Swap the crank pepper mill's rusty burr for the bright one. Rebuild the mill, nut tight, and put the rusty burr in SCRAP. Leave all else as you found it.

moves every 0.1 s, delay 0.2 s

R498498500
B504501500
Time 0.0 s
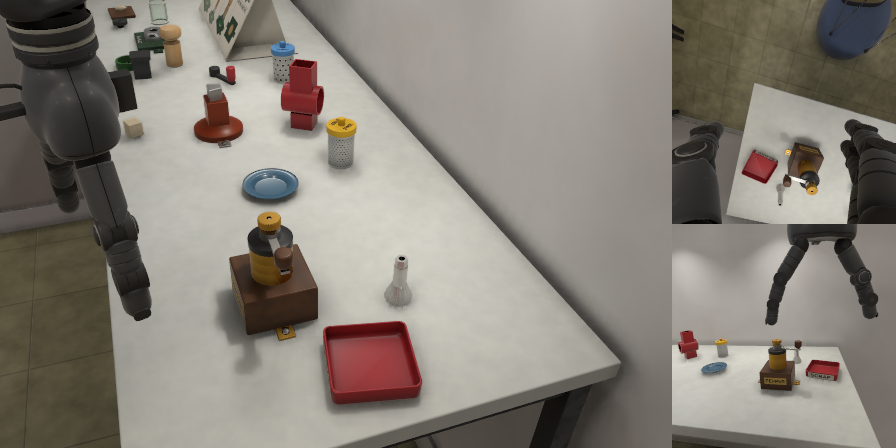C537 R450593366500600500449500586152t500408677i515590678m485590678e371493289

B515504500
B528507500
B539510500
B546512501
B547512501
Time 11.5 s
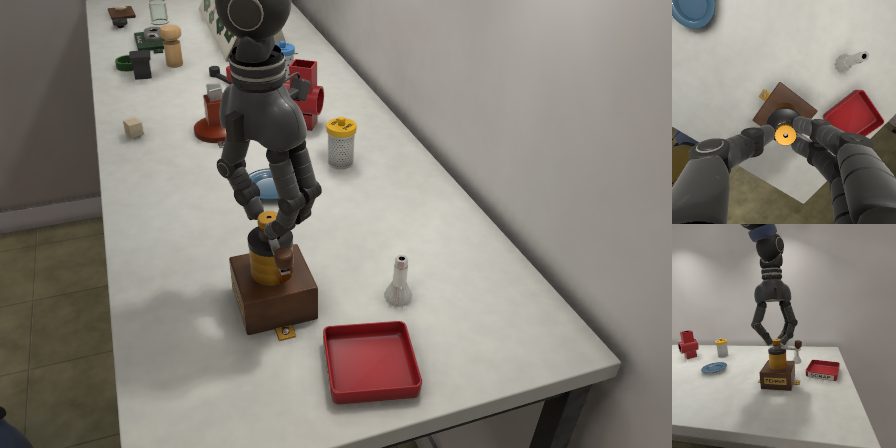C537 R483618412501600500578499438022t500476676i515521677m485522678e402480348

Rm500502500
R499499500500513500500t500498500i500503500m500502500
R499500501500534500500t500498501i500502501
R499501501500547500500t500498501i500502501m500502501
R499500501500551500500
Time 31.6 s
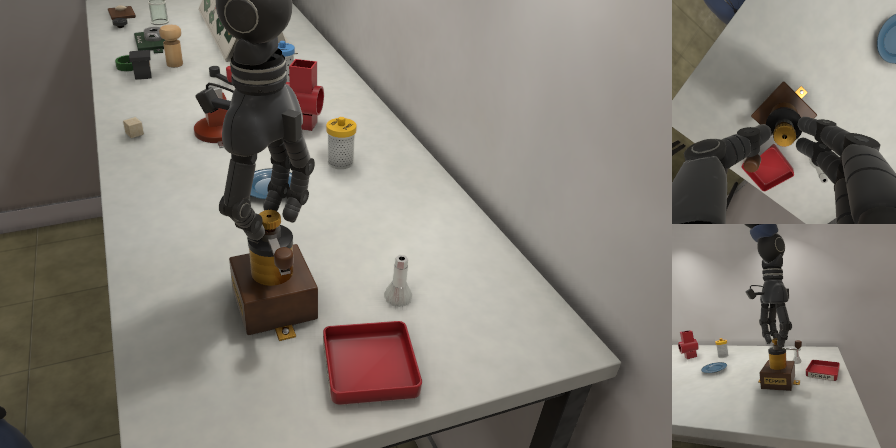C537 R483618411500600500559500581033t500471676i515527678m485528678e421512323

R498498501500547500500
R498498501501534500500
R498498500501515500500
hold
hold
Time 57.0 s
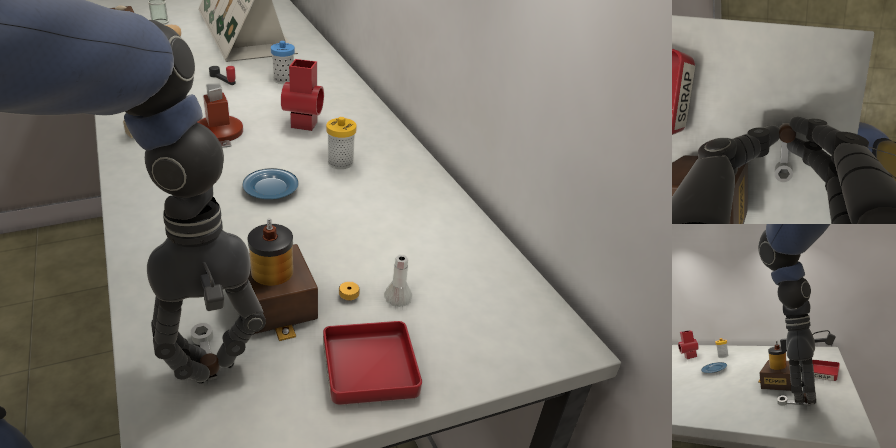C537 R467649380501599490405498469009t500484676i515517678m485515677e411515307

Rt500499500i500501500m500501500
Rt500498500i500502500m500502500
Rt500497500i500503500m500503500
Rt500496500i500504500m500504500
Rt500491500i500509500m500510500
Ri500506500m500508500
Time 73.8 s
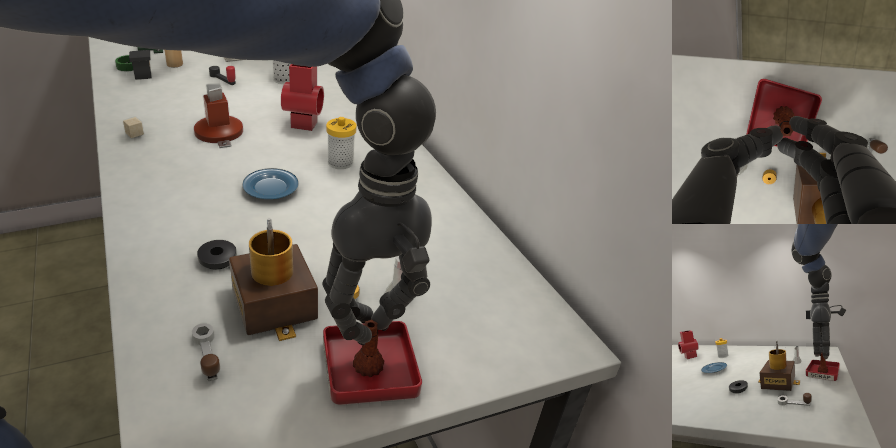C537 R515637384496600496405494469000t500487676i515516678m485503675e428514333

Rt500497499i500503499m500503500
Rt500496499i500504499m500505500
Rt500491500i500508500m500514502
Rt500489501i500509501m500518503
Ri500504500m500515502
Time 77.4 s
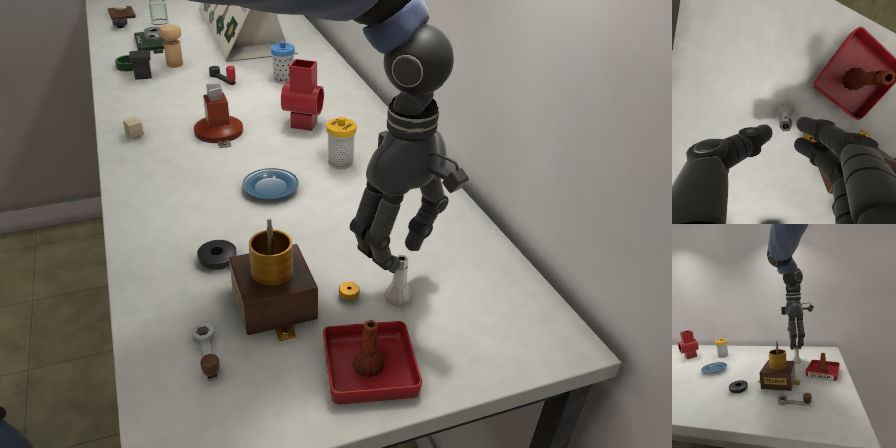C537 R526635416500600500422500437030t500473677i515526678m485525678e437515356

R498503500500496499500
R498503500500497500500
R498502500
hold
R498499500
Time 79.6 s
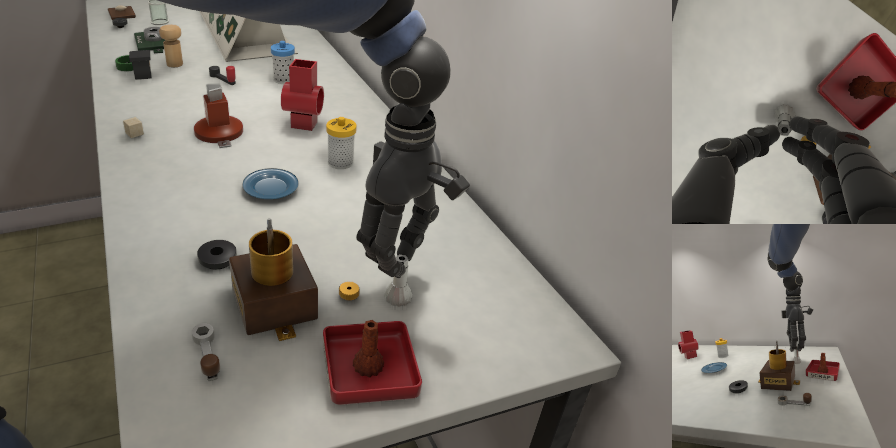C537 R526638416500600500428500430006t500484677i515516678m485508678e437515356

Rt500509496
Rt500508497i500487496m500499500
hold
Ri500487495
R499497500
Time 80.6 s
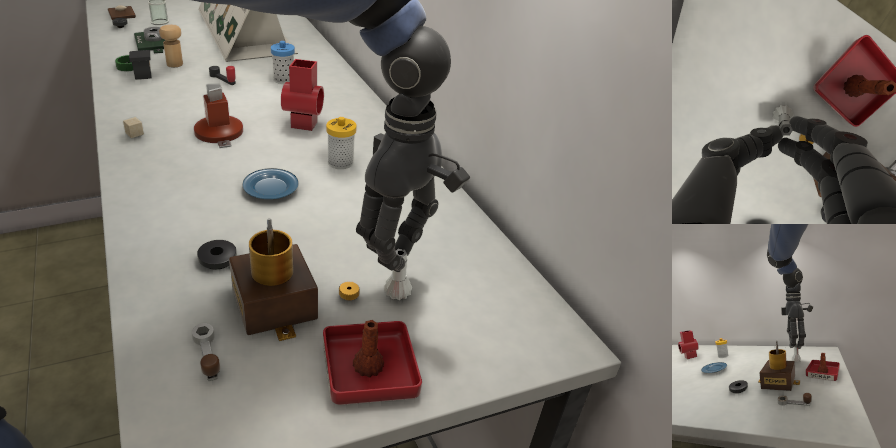C537 R525633416500600500428500431000t500487676i515516678m485503675e436513355

R463458498498512501500e482478492
R460461498498513502500e481479491
R459464498498513502500
R458467497498512502500
R458470497498512502500e481481491
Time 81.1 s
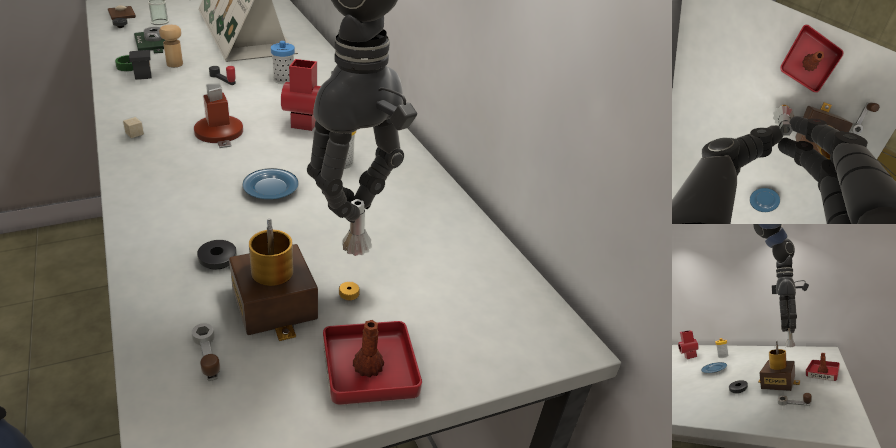C537 R509612415499600498415498447000t500487676i515516678m485503675e426504346

R462475498498510502500e480480495
R467481499498507502500e480479500
R474489499499505502500e485486500
R481494499499503501500
R488499499500502501500i500486495m500499500
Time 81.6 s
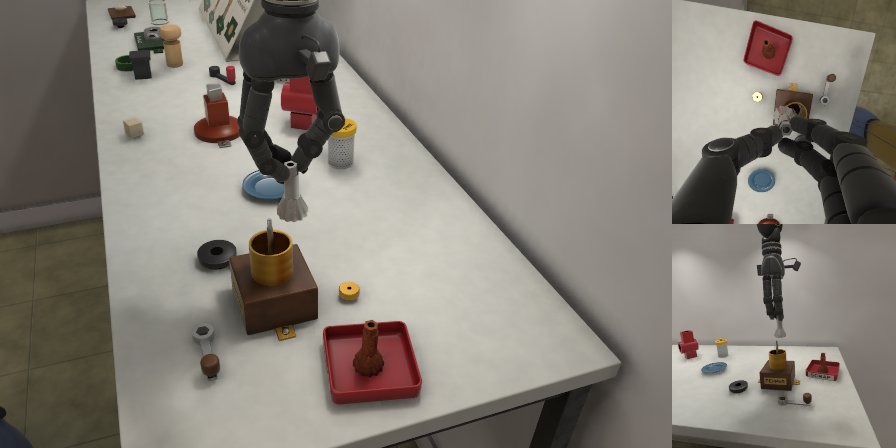C537 R489599414497600496407495463000t500487676i515516678m485503675e415494340

R493502500
R497501500
R498499501
hold
hold
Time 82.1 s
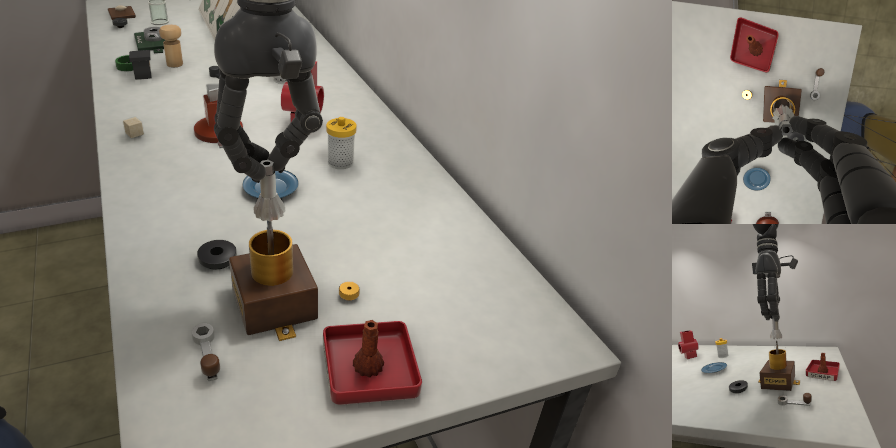C537 R483599414495600495406494467000t500487676i515516678m485503675e412492338

hold
R499499500
R498501499
R498503499
R498503500
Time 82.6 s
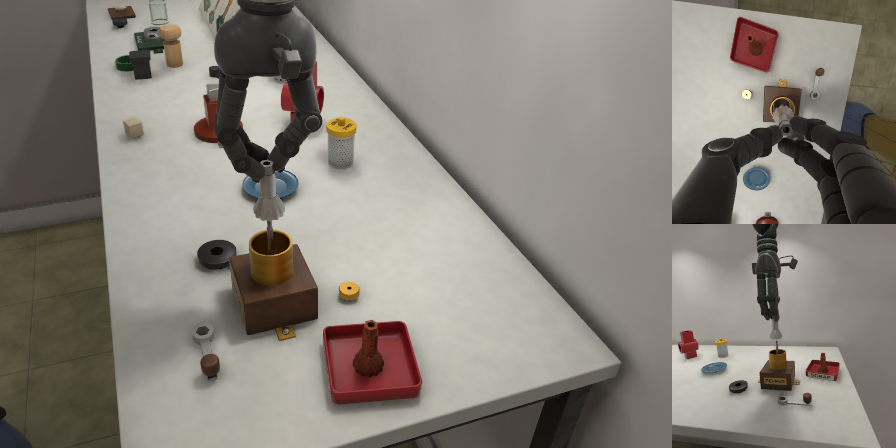C537 R483599414495600495406494467000t500487676i515516678m485503675e412492338

R498503500
R498503500
R498504500
hold
R498500500
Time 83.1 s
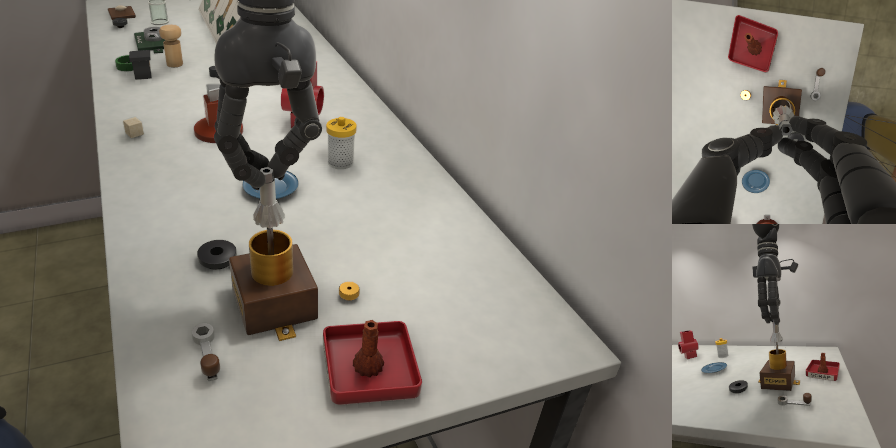C537 R483602414495600495406494467000t500487676i515516678m485503675e413493337

hold
hold
R499498501t500508497i500485494
hold
hold
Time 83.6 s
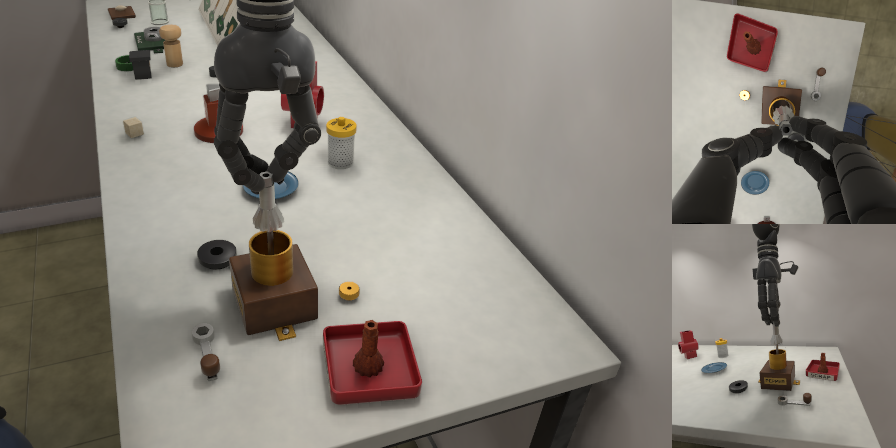C537 R483603413495600495406494467000t500487676i515516678m485503675e413494337

hold
hold
R499505501
R499513501
R499518501
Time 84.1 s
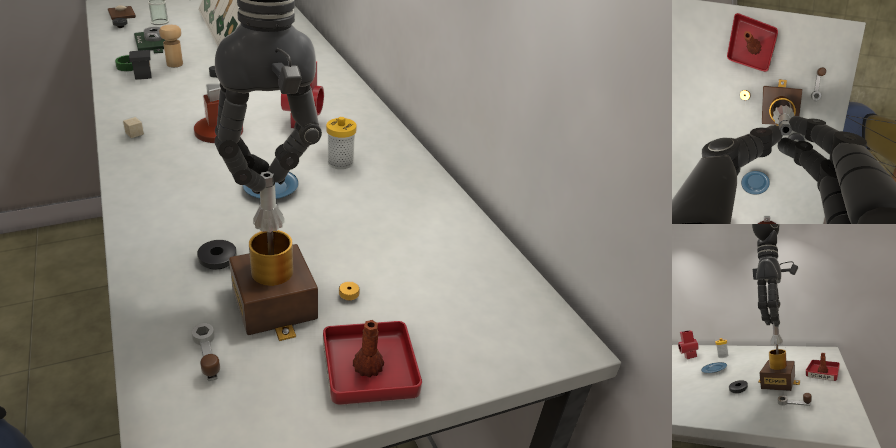C537 R483603414495600495406494467000t500487676i515515678m485503675e413494337

R498517501
R498516501
R498516500
R498517500
R498517501
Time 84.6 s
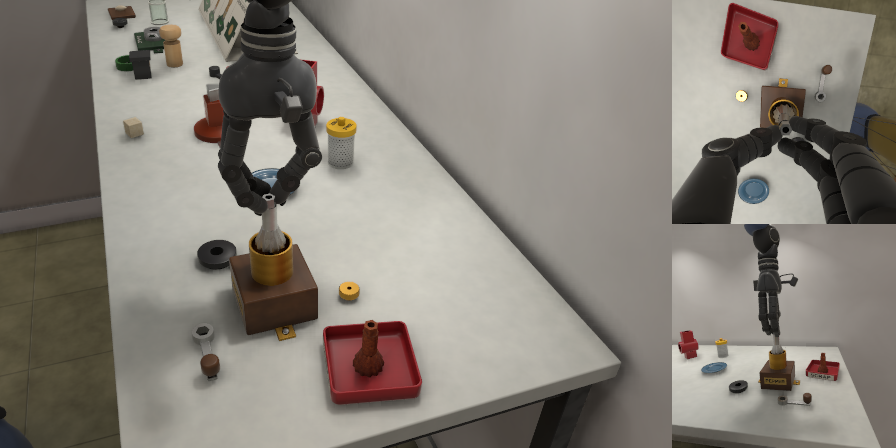C537 R483612414495600495406494467000t500487676i515515678m485503675e417497337

R499517501
R499515501
R498509501
hold
hold
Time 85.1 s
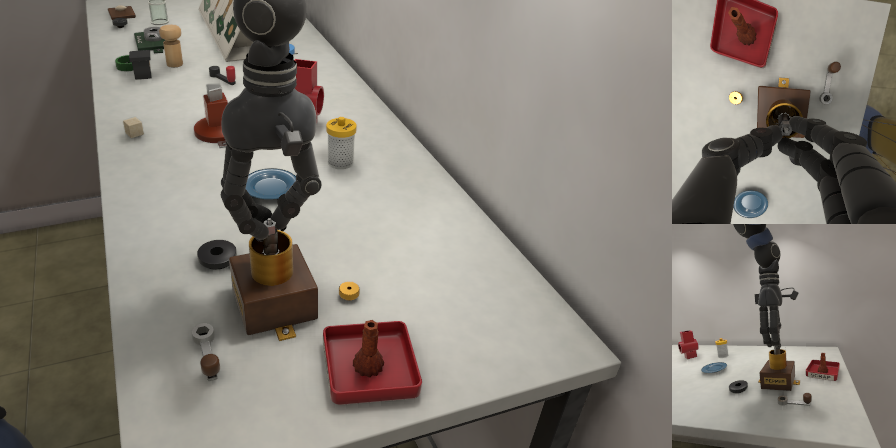C537 R483622414495600495406494467000t500487676i515516678m485503675e420502336

Rt500506498i500489495
Rt500502500i500496499
Rt500499500i500501500m500501500
Rt500498500i500502500m500503500
Rt500497499i500503499m500504500
Rt500496499i500504499m500505500
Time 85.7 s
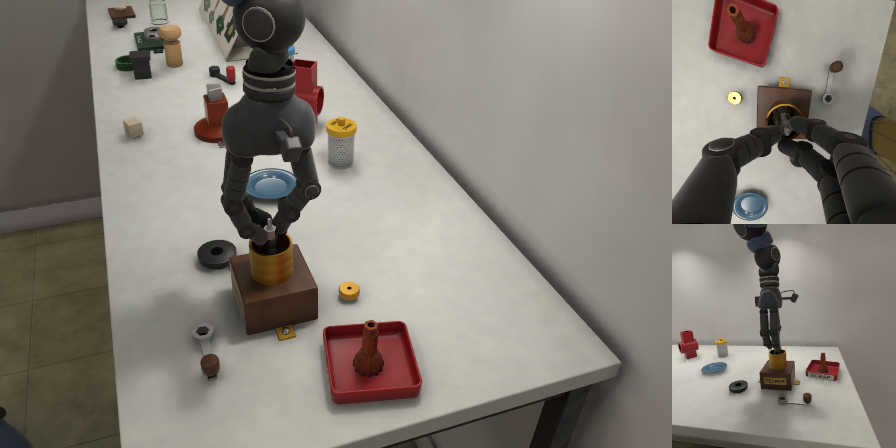C537 R483623414495600495406494467001t500486677i515517679m485503675e420502336

Rt500489500i500512499m500517502
Ri500509500m500517503
Ri500503500m500514502
Rt500497500m500507501
Rm500504501
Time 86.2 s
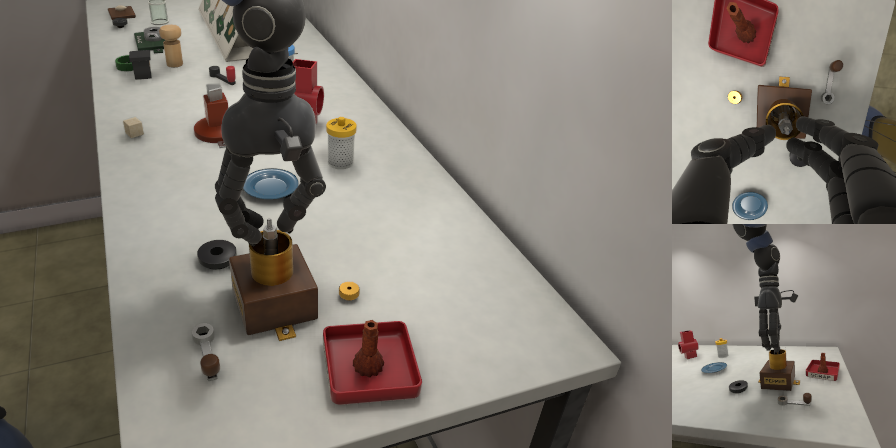C537 R483623414495600495406494467024t500476676i515527678m485518677e420502336

hold
hold
hold
R499487500t500496500i500504500m500505500e500500500
R497479502t500487500i500513500m500513500e497496500
R486491513500500499500t500482500i500518500m500518500e500499501
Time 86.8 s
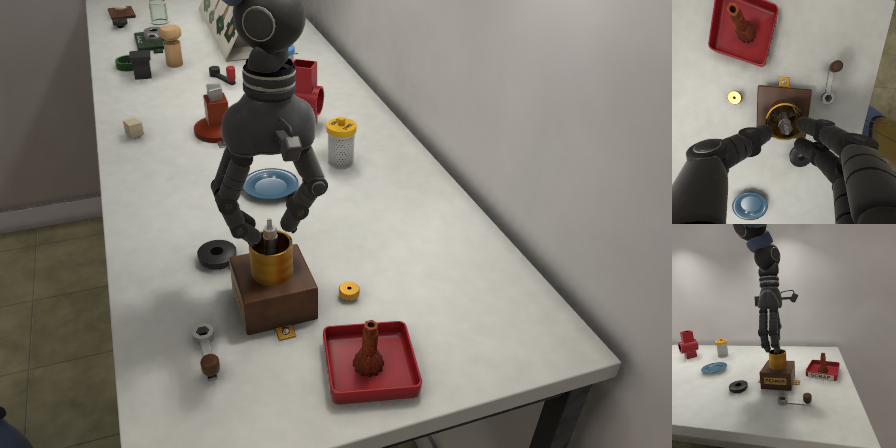C537 R483623414495600495406494467030t500473676i515526678m485525678e420502336

R474510523501500499500
R470525527501500499500
R469530528502501498500
R471532526502501498500
R473531524503500499500m500501500
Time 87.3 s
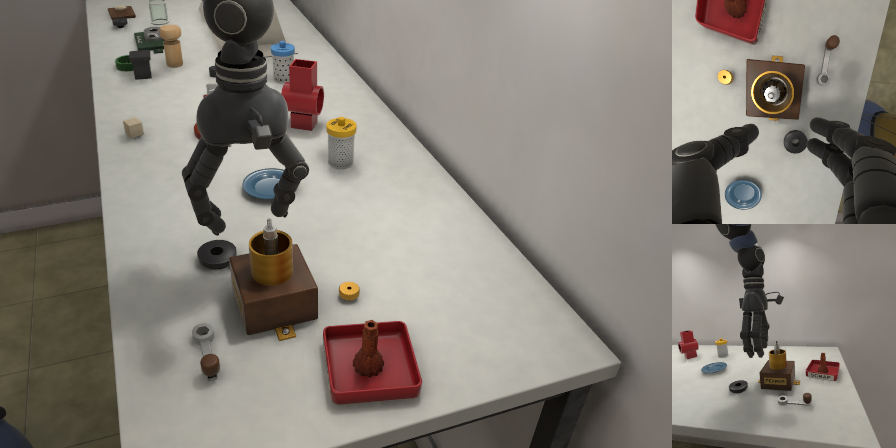C537 R473626423497600496406496467066t500455676i515543678m485543678e421502337

R477528519503500499500
R482523515
R487517511
R490513508
R494508504501500500500
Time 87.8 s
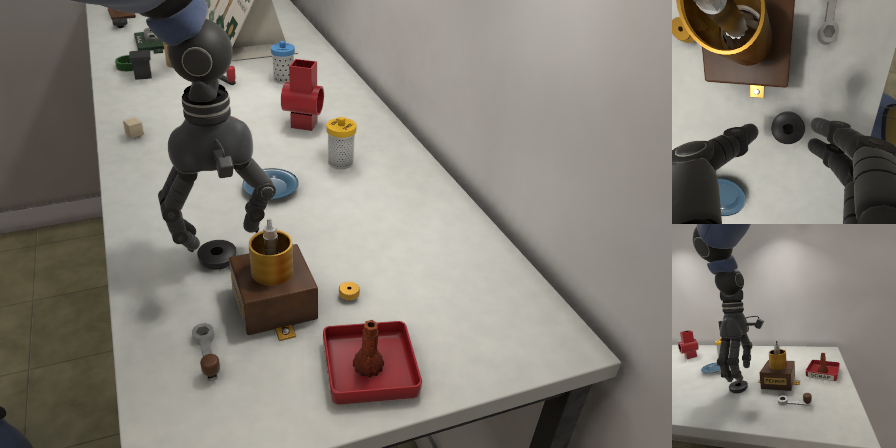C537 R462641434500600499405499467067t500454676i515544678m485544678e427507341

R497505502
R498502501e505508496
hold
hold
hold
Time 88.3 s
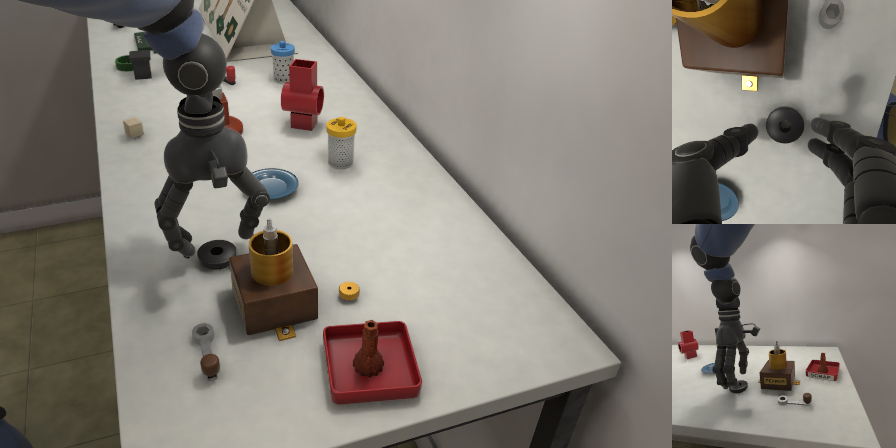C537 R460645436500600500405500467067t500454676i515544678m485544678e429510343

R499505500
R499511500
R499514500
R499512501
R499507500500500499500
hold
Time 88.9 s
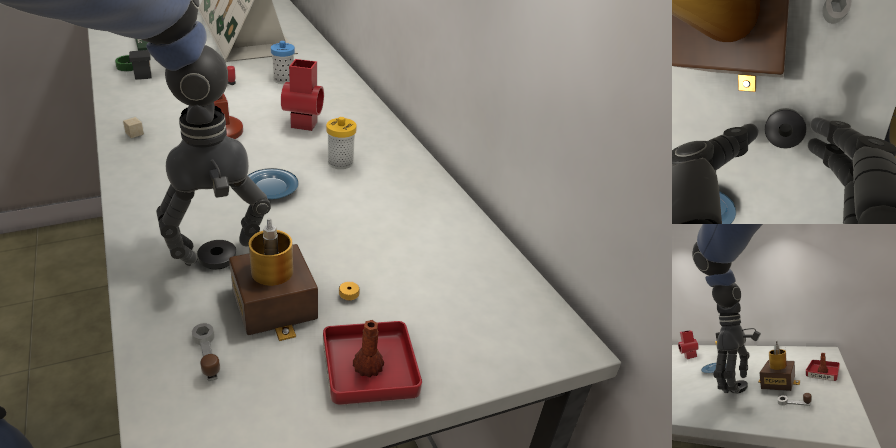C537 R460649436500600500406499467067t500454676i515544678m485544678e431512343

hold
hold
Rt500504500i500496500m500496500
Rt500505500i500495500m500495500
Rt500505500m500495500
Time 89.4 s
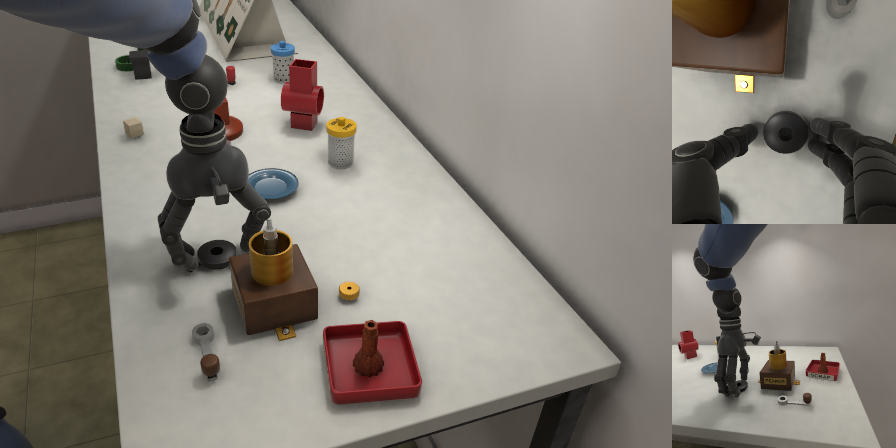C537 R461651436500600500406500467067t500454676i515544678m485544678e432513344

Rt500505500i500495500m500495500
Rt500505500i500495500m500495500
Rt500504500m500496500
Rt500509498i500494499m500493498
Rt500518495i500487497m500487497
